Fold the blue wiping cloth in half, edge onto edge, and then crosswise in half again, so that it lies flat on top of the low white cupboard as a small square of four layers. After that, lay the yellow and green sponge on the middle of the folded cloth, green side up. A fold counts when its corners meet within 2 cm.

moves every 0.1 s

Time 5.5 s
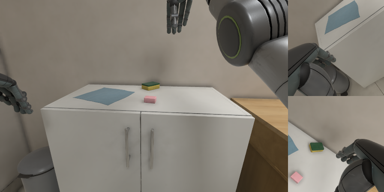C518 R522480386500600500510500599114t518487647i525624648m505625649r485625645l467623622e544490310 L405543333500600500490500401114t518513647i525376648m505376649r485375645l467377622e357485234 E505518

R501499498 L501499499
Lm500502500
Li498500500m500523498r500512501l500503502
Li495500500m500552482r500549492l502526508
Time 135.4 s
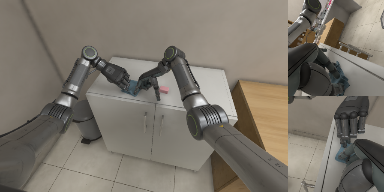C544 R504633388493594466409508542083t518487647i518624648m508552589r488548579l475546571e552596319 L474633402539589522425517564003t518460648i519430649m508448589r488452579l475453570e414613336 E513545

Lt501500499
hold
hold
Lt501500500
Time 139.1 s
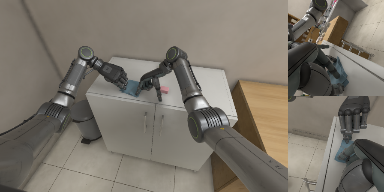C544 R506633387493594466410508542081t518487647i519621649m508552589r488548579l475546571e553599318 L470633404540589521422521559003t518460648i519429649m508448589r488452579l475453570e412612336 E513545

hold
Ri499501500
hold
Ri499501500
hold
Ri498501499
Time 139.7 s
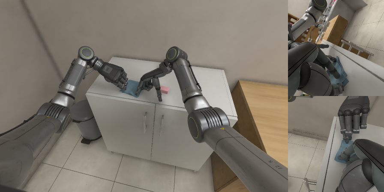C544 R506633387493594466409508542082t518487647i518623648m508552589r488548579l475546571e553599318 L470633405540589522422521559003t518460648i519429649m508448589r488452579l475453570e412613336 E513545

hold
Ri498501500
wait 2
L502500498
hold
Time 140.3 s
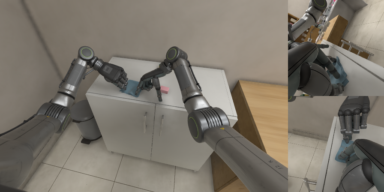C544 R506633387493594466409508542083t518487647i518624648m508552589r488548579l475546571e553599318 L470633404540589522422521559003t518460648i519429649m508448589r488452579l475453570e412613336 E513545

L504500497t500500501
Ri499500500 L505500497
L506500497
L507501497t501500500
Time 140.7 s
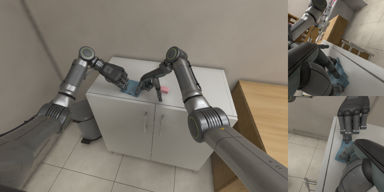C544 R506633387493594466409508542083t518487647i518624648m508552589r488548579l475546571e553599318 L472633404539589522422520559003t517460649i519429649m508448589r488452579l475453570e412613335 E513545

L507501496t502500500
L507501496
L506500496t502500499
L506500496t503499499
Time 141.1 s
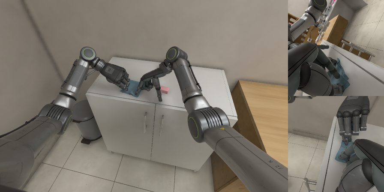C544 R506633387493594466409508542083t518487647i518624648m508552589r488548579l475546571e553599318 L473633403539589522421520558004t517460648i519429649m508448589r488452579l475453570e413614335 E513545

L505500497
L504500497
hold
hold
hold
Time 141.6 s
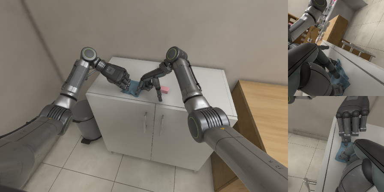C544 R506633387493594466409508542083t518487647i518624648m508552589r488548579l475546571e553599318 L474633403539589522422520559003t518460648i519429649m508448589r488452579l475453570e413615335 E513545

Ri500499500 L500497499
L499492500t502501500i499498500
L497484501499499500500
Ri499499500 L495478501499498500500t500502500i500497500
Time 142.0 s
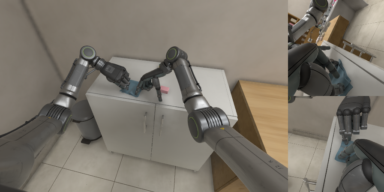C544 R506633387493594466409508542083t518487647i518625647m508552589r488548579l475546571e553599318 L473631403539589521421521558005t520461648i518428649m508448589r488452579l475453570e413614335 E513545

L494477500497495501500t499503500i500497500
Ri499498500 L493480498494490501500t498502500
Ri499497501 L493485496491485501500t499505500i499495500
Ri499495501 L492491494488480501500t499502500i499498500
